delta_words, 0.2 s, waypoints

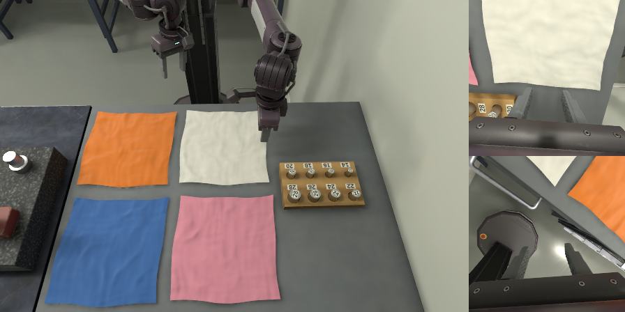R -188 651 677, -13 98 -14, -73 -19 -65, 58. L 85 642 445, 0 100 0, 1 0 100, 48. Base. Camera 1626, 1 87 49, 100 -1 0

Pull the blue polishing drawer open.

R right 22 down 9 away 4 tipnear 1 ccw 9 tipleft 2 close 7 L right 0 B500500500
